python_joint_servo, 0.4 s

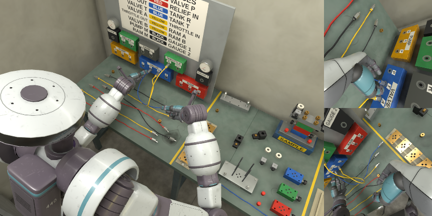R joints 45 40 -25 123 69 -85 122, 590 -71 1005, -5 93 -36, 40 -31 -86, 16, tips 22 33 153, 23 84 155, 8 54 92. L joints 32 7 -6 108 -10 -68 157, 803 241 910, 97 -21 -13, -1 -56 83, 37, tips 22 -29 153, 34 -86 154, 9 -87 154. Torso joints 499. Base. Camera -71 -464 2067, 50 32 -80, 56 -83 2
right.servo_j([0.794, 0.705, -0.445, 2.152, 1.197, -1.491, 2.128])
right.gripper.move(0.016)
right.move_thumb(0.022, 0.033, 0.153)
right.move_index(0.023, 0.084, 0.155)
right.move_middle(0.008, 0.054, 0.092)
left.servo_j([0.555, 0.114, -0.107, 1.882, -0.168, -1.193, 2.740])
left.gripper.move(0.037)
left.move_thumb(0.022, -0.029, 0.153)
left.move_index(0.034, -0.086, 0.154)
left.move_middle(0.009, -0.087, 0.154)
torso.move(0.499)
base.move(0.000, 0.000, 0.000)

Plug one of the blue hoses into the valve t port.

right.servo_j([0.794, 0.705, -0.445, 2.153, 1.197, -1.491, 2.129])
right.gripper.move(0.015)
right.move_thumb(0.021, 0.033, 0.153)
right.move_middle(0.008, 0.054, 0.093)
left.servo_j([0.583, 0.090, -0.106, 1.826, -0.164, -1.165, 2.746])
left.move_index(0.034, -0.087, 0.155)
